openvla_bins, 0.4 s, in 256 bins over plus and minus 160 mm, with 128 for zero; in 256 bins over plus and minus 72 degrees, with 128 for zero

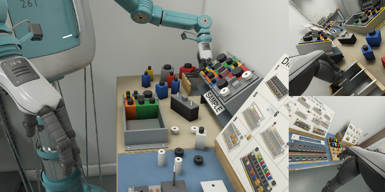R -145 75 379, 1 89 46, 77 29 -57, 96, tips 15 -12 123, 21 106 124, 4 106 125. L 258 -100 1111, 1 89 46, -9 -46 88, 0, tips 15 -38 125, 16 -54 126, 6 -44 75. Base. Camera 512, -1 -89 -46

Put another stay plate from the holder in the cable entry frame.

128 128 128 128 128 128 255 128 128 128 128 128 128 128 128 128 128 126 127 128 128 128 0 128 125 126 128 132 126 129 128 126 128 128 128
